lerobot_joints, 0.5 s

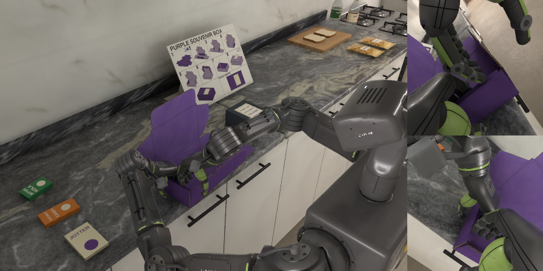R joints 93 6 -84 96 59 -92 84, 473 80 999, -3 1 -100, 100 7 -3, 60, tips 15 9 124, 21 84 126, 4 84 125, -13 85 121, -28 87 110. L joints 61 21 -35 68 84 -90 -56, 560 96 939, 2 -13 -99, -4 99 -13, 29, tips 14 -25 124, 21 -69 125, 4 -69 125, -13 -70 122, -28 -71 109. Torso joints 386. Base. Camera -127 659 1759, 57 -59 -57, -72 -70 0
{"right_j1.pos": 93.1, "right_j2.pos": 6.3, "right_j3.pos": -83.7, "right_j4.pos": 96.0, "right_j5.pos": 58.6, "right_j6.pos": -92.5, "right_j7.pos": 83.6, "right_grip.pos": 62, "right_thumb_x.pos": 14.7, "right_thumb_y.pos": 9.3, "right_thumb_z.pos": 124.2, "right_index_x.pos": 20.9, "right_index_y.pos": 84.1, "right_index_z.pos": 125.5, "right_middle_x.pos": 4.2, "right_middle_y.pos": 84.5, "right_middle_z.pos": 124.9, "right_ring_x.pos": -12.7, "right_ring_y.pos": 84.8, "right_ring_z.pos": 121.3, "right_little_x.pos": -27.7, "right_little_y.pos": 86.8, "right_little_z.pos": 109.5, "left_j1.pos": 61.3, "left_j2.pos": 20.9, "left_j3.pos": -35.3, "left_j4.pos": 67.7, "left_j5.pos": 84.0, "left_j6.pos": -90.0, "left_j7.pos": -56.2, "left_grip.pos": 31, "left_thumb_x.pos": 14.4, "left_thumb_y.pos": -24.8, "left_thumb_z.pos": 124.0, "left_index_x.pos": 20.6, "left_index_y.pos": -69.2, "left_index_z.pos": 125.2, "left_middle_x.pos": 4.0, "left_middle_y.pos": -69.0, "left_middle_z.pos": 125.3, "left_ring_x.pos": -12.9, "left_ring_y.pos": -69.7, "left_ring_z.pos": 121.6, "left_little_x.pos": -28.1, "left_little_y.pos": -71.4, "left_little_z.pos": 109.3, "t1.pos": 385.9, "forward.pos": 0.0, "left.pos": 0.0, "turn_left.pos": 0.0}

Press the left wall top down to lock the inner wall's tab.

{"right_j1.pos": 94.8, "right_j2.pos": 9.5, "right_j3.pos": -80.8, "right_j4.pos": 97.5, "right_j5.pos": 63.2, "right_j6.pos": -94.5, "right_j7.pos": 79.6, "right_grip.pos": 100, "right_thumb_x.pos": 15.7, "right_thumb_y.pos": -11.1, "right_thumb_z.pos": 123.2, "right_index_x.pos": 22.3, "right_index_y.pos": 114.0, "right_index_z.pos": 120.3, "right_middle_x.pos": 4.1, "right_middle_y.pos": 105.1, "right_middle_z.pos": 125.0, "right_ring_x.pos": -12.7, "right_ring_y.pos": 106.6, "right_ring_z.pos": 121.3, "right_little_x.pos": -27.2, "right_little_y.pos": 101.5, "right_little_z.pos": 103.8, "left_j1.pos": 61.3, "left_j2.pos": 21.1, "left_j3.pos": -35.2, "left_j4.pos": 68.4, "left_j5.pos": 84.0, "left_j6.pos": -90.2, "left_j7.pos": -55.7, "left_grip.pos": 38, "left_thumb_x.pos": 15.4, "left_thumb_y.pos": -20.8, "left_thumb_z.pos": 124.0, "left_index_x.pos": 20.6, "left_index_y.pos": -72.2, "left_index_z.pos": 125.2, "left_middle_x.pos": 4.0, "left_middle_y.pos": -72.0, "left_middle_z.pos": 125.3, "left_ring_x.pos": -12.9, "left_ring_y.pos": -72.7, "left_ring_z.pos": 121.6, "left_little_x.pos": -27.1, "left_little_y.pos": -74.4, "left_little_z.pos": 109.3, "t1.pos": 385.6, "forward.pos": -0.1, "left.pos": 0.0, "turn_left.pos": 0.0}
